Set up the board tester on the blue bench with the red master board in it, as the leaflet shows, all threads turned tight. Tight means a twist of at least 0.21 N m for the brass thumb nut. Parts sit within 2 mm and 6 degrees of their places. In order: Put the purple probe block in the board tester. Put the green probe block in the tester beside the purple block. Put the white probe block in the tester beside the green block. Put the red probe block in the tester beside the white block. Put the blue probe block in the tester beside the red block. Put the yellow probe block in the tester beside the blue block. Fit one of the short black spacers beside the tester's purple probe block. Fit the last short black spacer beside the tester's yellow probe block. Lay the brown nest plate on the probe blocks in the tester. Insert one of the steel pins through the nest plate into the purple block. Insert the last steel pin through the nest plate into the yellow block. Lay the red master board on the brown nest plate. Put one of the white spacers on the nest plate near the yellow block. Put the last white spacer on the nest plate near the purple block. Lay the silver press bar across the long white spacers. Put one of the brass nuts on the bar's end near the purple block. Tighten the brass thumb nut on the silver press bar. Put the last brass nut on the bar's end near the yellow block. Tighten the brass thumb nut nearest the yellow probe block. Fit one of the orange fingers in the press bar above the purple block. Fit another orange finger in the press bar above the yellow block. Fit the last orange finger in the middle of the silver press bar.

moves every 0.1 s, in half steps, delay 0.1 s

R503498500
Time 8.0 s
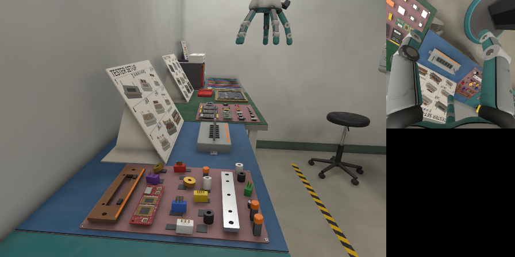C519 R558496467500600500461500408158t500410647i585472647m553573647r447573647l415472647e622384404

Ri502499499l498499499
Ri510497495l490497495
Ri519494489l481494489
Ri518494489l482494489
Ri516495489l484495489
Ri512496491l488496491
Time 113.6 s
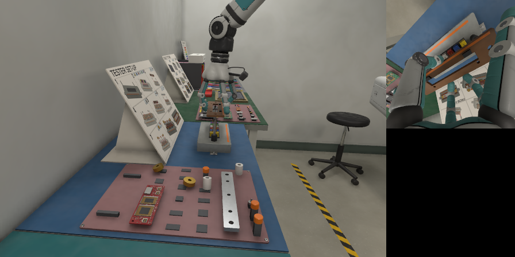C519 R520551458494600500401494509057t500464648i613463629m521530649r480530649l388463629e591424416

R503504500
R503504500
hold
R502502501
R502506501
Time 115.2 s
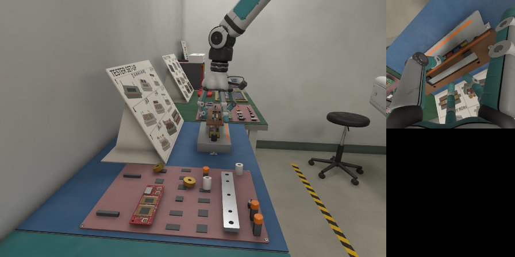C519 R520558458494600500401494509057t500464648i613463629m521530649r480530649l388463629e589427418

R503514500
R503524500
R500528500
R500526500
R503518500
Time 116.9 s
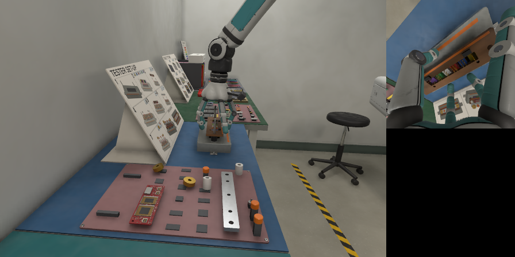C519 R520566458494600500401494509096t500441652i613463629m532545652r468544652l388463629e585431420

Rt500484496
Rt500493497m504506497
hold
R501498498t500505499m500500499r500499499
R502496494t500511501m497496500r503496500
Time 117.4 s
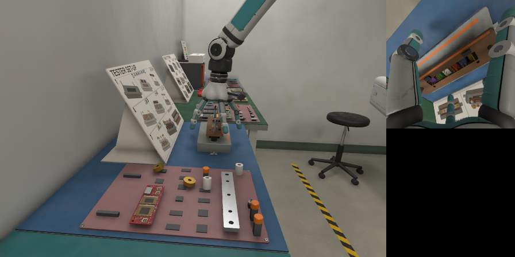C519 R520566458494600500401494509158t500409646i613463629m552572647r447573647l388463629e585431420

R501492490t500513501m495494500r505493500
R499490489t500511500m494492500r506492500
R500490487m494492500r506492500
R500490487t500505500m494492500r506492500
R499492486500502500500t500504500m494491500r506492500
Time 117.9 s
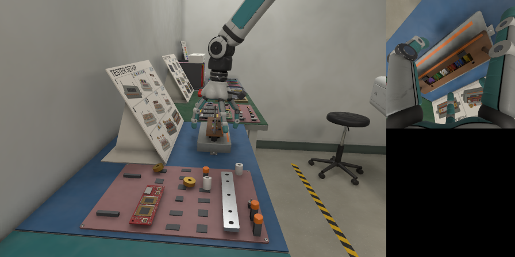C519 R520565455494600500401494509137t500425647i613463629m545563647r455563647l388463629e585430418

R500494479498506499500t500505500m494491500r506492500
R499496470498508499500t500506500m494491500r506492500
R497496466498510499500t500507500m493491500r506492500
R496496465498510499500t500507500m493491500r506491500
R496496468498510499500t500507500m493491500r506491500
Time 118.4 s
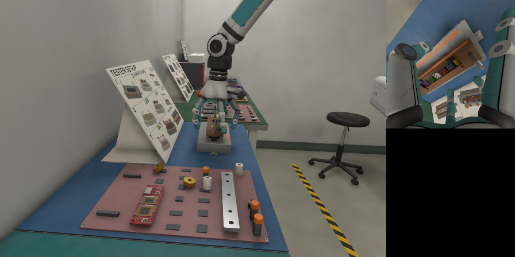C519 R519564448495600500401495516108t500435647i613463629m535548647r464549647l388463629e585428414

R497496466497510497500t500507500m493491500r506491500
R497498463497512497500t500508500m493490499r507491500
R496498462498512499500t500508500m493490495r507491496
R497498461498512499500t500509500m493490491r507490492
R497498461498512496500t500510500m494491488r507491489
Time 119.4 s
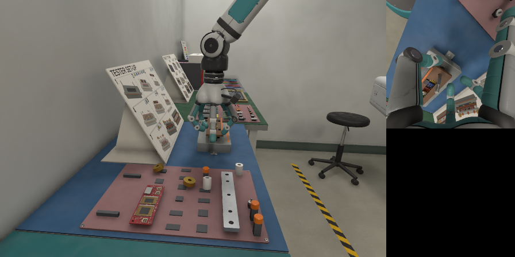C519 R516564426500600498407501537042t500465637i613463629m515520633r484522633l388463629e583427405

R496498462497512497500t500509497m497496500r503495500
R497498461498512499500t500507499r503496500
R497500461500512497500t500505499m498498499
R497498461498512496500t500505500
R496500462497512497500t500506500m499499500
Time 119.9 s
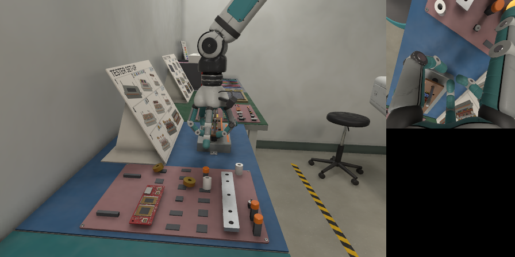C519 R514564415502600496412504548024t500477633i613463629m511515633r489514633l388463629e581427400

R496500462498512499500t500505500
R497498461500512497500t500501498i499500500m499498499r501498498l501501501
R497498461500510497500t500501500i500501500m500499500r500500499l500501500
R497498463497510497500i501500499m501500500l499500500
R497502466497510497500m500501500
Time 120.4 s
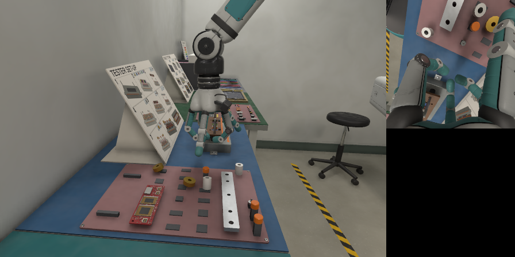C519 R513564406504600495417506556019t500481632i610464631m510513632r490513632l388464630e580428396

R496504470498510499500i503499497
R496506470500508500500i503499497
R498506472500506500500
R498506472498506499500
R499506473498506499500
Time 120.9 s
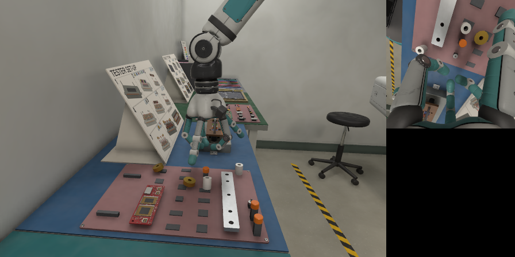C519 R511565397505600494422508563019t500482633i611464631m510514632r490514632l387463629e578429393

R500508482
R501508490500502500500
R501508496
R503508497
R503510497
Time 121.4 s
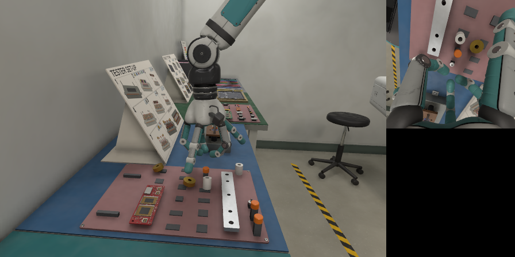C519 R511568392506600494425509565019t500482633i611464631m510514632r490514632l387463629e576431391

R503508497
R501504498
hold
hold
hold
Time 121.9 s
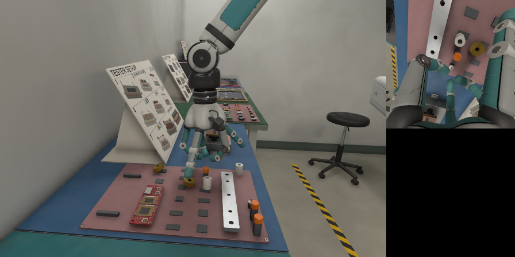C519 R511570391506600494425509565019t500482633i611464631m510514632r490514632l387463629e575432390

R503514500505500504500
R501530498509500508500
R501536498
R503530500503500503500
R503518503
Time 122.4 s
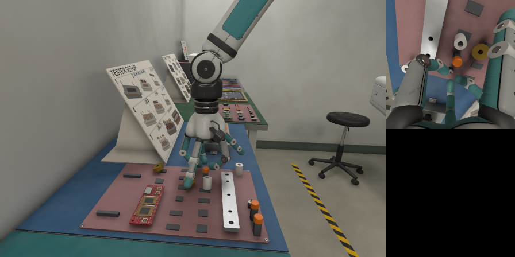C519 R510576391503600498424504565019t500482633i611464631m510514632r490514632l387463629e573434389

hold
hold
R503498500
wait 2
Rt500504500i501499498m498497500r502498500
Rt500505500m498496500r503497500
Rt500505500m498496500r503496500
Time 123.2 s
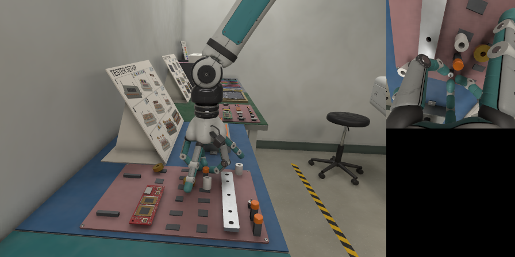C519 R511578391503600498424503565018t500483633i611464631m510514632r490514632l387463629e572435389

Rt500505500i503499497m497496500r503496500
Rt500505500m497496500r503496500
Rt500505500m497496500r503496500
Rt500501500m499500500r501500500
Rt500503497i503499498m498498497r501498498l501500501
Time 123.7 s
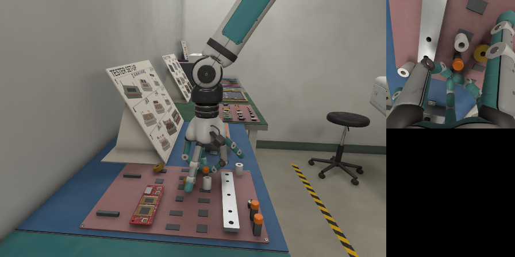C519 R511578391503600498424503565006t500490634i609464632m507509634r493509634l387463629e572435389

Rt500505495i500501500m497496495r503497496l506502505
Rt500506494i496502504m496495495r503495495
Rt500506495i494502505l506502505
Ri494502505r503496496l506502505
Ri494502505l506502505
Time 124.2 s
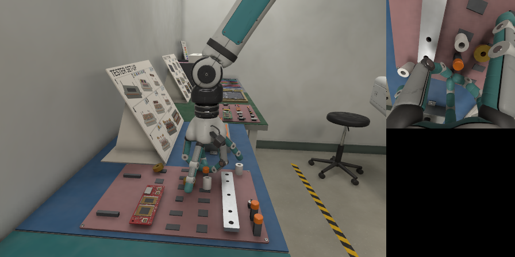C519 R511578391503600498424503565006t500490633i607465634m507509633r493509633l393465634e572435389

Ri494502504l506502504
Ri494502504l506502504
R502486501l506502504
R502466501i495501503l507502504
R503442503l507502504
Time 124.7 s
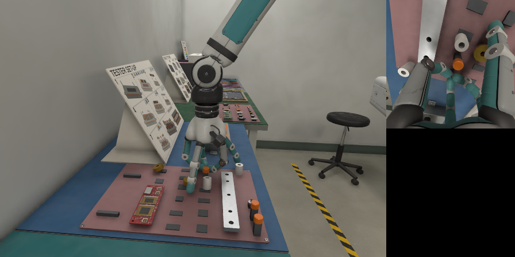C519 R511577391503600498424503565006t500490633i599468640m507509633r493509633l402468640e573435389

R503422503
R504416520500494500500i497501501r503496497l504502502
R507424551500484500500
R509442584500470500500i498501501l503501501
R512464608499454502500i496501502
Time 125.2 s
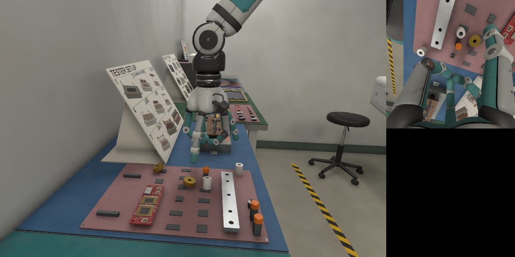C519 R511559396502600498421503561006t500490633i593470643m507509633r493509633l409471645e583425391

R515480621499446502500
R514486625500442500500
R514488625502440501500
R514488625502440501500
R515488627502442501500
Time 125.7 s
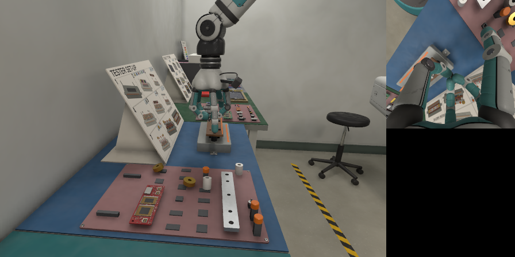C519 R514553428502600498401502516006t500490633i590470645m507509633r493509633l411471645e587424404

R515488627502442501500
R515492624502442501500
R513500620503442503500
R512522600502454501500
R510548572502474501500
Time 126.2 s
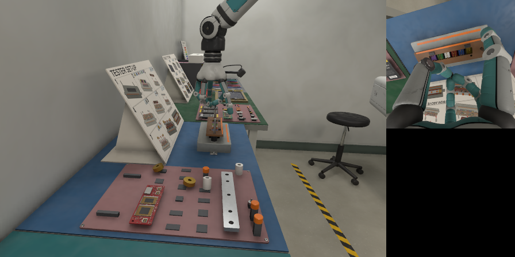C519 R517551462501600499407500462006t500490633i589471645m507509633r493509633l411471645e587429418

R506560542502490501500
R501550517
R503532503
hold
hold
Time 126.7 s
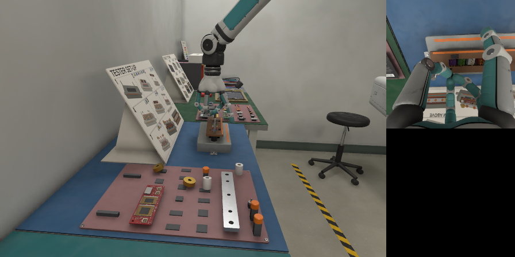C519 R518563473500600500413500452006t500490633i589471645m507509633r493509633l411471645e583437426

R501498498t500506494m495496495r503497498
hold
hold
hold
R501498498
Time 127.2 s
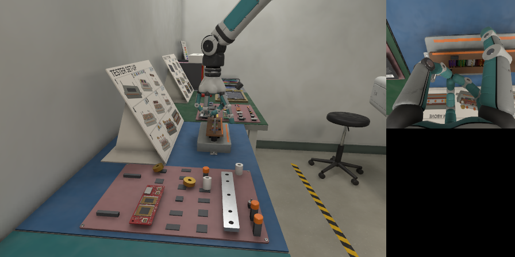C519 R518564473500600500412500452007t500491632i589471645m507510633r493510634l411471645e583437426

hold
Rt500505497m495494494r504496496
hold
hold
R503502500503500497500
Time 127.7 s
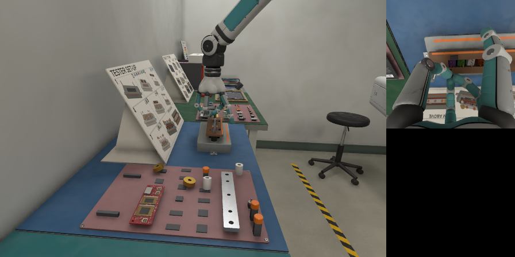C519 R518564472500600500412500452006t500491632i589471645m507510633r493510634l411471645e583437426

R503506500504500493500
R503506500504500493500t500504497m495495495r503496496
R501504498t500503498r503497497l499500500
R501502498i501500500
R503502500i501500499
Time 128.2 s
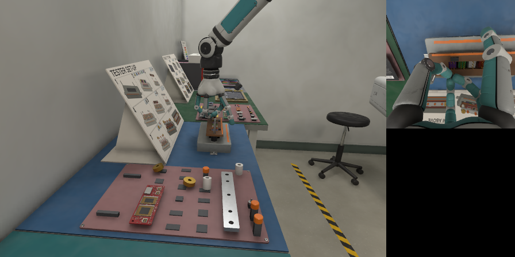C519 R518565472504600502413505452006t500491633i589471645m507510633r493510634l411471645e582439426

R503502500m496496496l499500499
hold
R503500500
R503502500
hold
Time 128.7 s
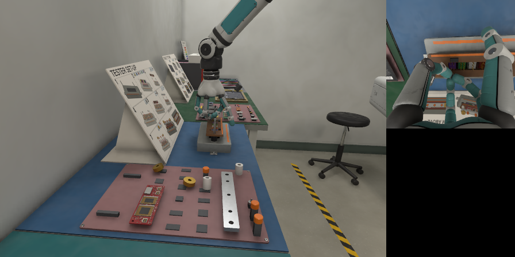C519 R519566472504600502413505452006t500491633i590470644m507510633r493510634l410471644e581439426

R500502500
R501504498
hold
R503500500
hold
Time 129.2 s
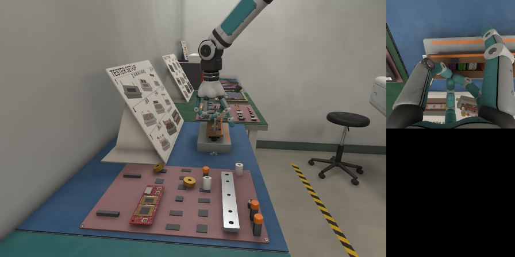C519 R519567472504600502413505452006t500491633i590470644m507510633r493510634l410471644e581440426

hold
Rt500502498m498498498r502498498
Rt500500499m500499500r500499500
Rt500499500m500501500r500501500
Rt500499500m501501500r499501500
Rt500498500i501500499m501502500r499502500l499500499
Rt500494500i511497494m503504500r498503499l490496494
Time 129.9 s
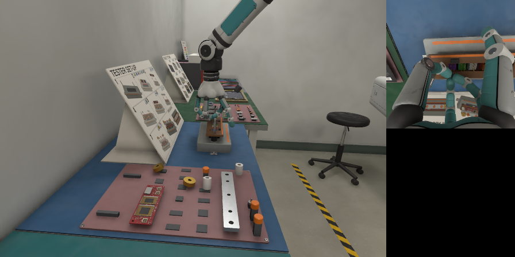C519 R519567472504600502413505452008t500490633i590470644m508510633r492510634l410471644e581440426

Rt500493500i516495490m503504500r498504499l487496492
Rr498503499l484495490
Ri510497493l490497493
Ri507498495l493498495
Ri506498496l495498496
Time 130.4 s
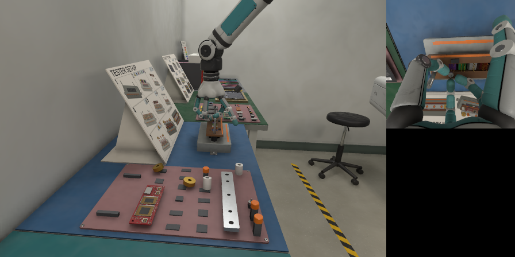C519 R519567472504600502413505452019t500482633i606466635m510514633r490514633l394466634e581440426

Ri504499497
Ri502499498l497499497
hold
hold
R501478498t500499500r499501500
R504456493i502499498
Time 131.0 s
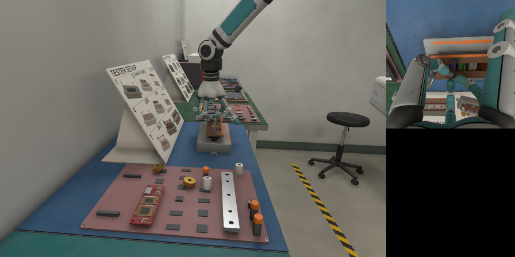C519 R519567472504600502413505452020t500482633i611464631m511514633r490514633l388464629e581440426

R505438473500496500500
R507432448499492502500
R511450417499482502500
R516476395497474500500
R517494382497470500500
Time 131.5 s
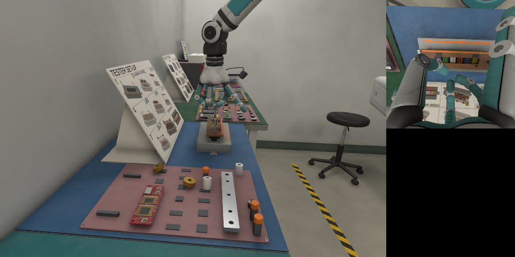C519 R521553455503600502419504441021t500481633i613463629m511514633r489515633l388464629e588426415

R517498380497468500500
R517500380497468500500
R517502380497468500500
R518502378497468500500
R518502378497468500500
